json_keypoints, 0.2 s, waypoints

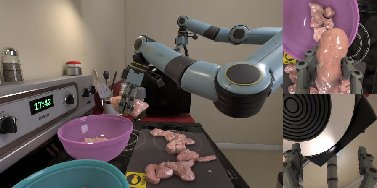R 620 5 1267, 0 0 -100, 0 -100 0, 104. L 469 560 1077, 23 24 -94, 75 -66 1, 40. Camera 9 876 1235, 74 -64 -19, -65 -76 1
{"right": {"points": [620.0, 5.1, 1387.1, 619.9, 67.1, 1267.1, 620.0, -56.9, 1267.1]}, "left": {"points": [441.8, 530.9, 1189.8, 491.9, 539.6, 1077.1, 447.0, 579.5, 1076.2]}}

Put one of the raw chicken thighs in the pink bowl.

{"right": {"points": [619.7, 4.9, 1387.1, 619.6, 66.9, 1267.0, 619.7, -57.1, 1267.1]}, "left": {"points": [456.4, 583.6, 1188.5, 507.8, 596.1, 1077.9, 470.1, 629.8, 1075.7]}}
